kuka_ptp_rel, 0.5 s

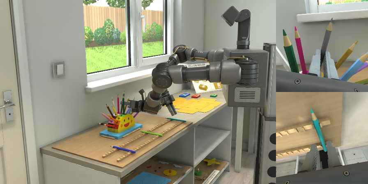R joints 98 36 -125 97 -63 32 -9, 426 -273 66, -46 19 -87, -38 -92 0, 22. L joints 90 -7 -147 74 30 -63 -78, 720 -83 175, 92 -39 0, -37 -88 -29, 9. Torso joints 671. Base. Camera 284 1664 614, 19 -96 -20, -98 -19 -2

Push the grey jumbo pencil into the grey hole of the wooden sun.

R: PTP_REL {A1 -0.09, A2 -0.10, A3 -0.07, A4 -0.27, A5 0.02, A6 0.10, A7 -0.17}
L: PTP_REL {A1 -4.08, A2 0.95, A3 0.76, A4 -3.47, A5 4.51, A6 2.22, A7 -5.28}
L: GRIP(21.6)
